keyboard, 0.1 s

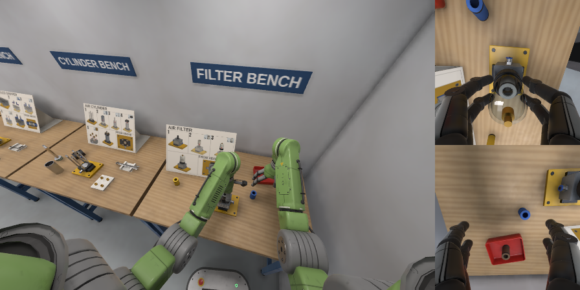R 251 639 364, 0 100 0, -97 0 25, 126, tips 19 -74 146, 18 74 147, -18 74 146, -18 -74 146. L 37 681 336, 0 100 0, -20 0 -98, 48, tips 18 32 146, 18 -32 146, -18 -32 146, -18 32 146. Base. Camera 789, 0 71 71, 100 0 0

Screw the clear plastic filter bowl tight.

-
